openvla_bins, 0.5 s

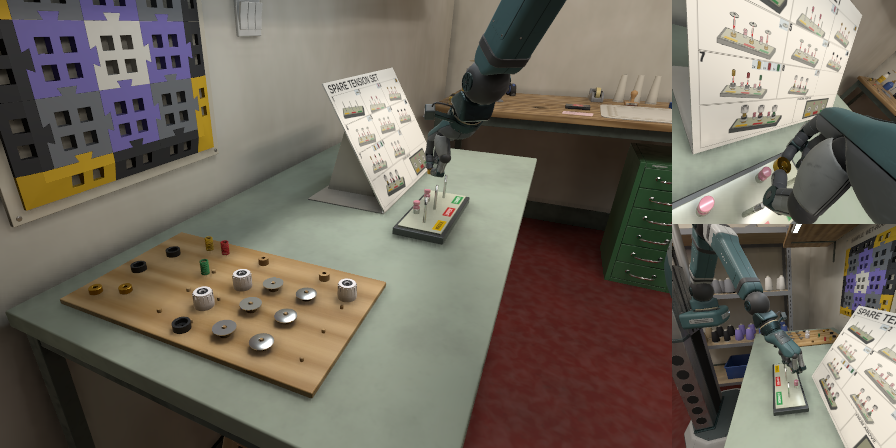R 205 -103 915, -13 91 40, -7 -41 91, 6, tips 18 31 106, 18 61 108, 6 43 68. Base. Camera 375, 0 -91 -42

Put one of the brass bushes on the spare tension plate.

152 121 147 127 138 133 12 128 128 128 128 128 128 128 128 128 128 128 128
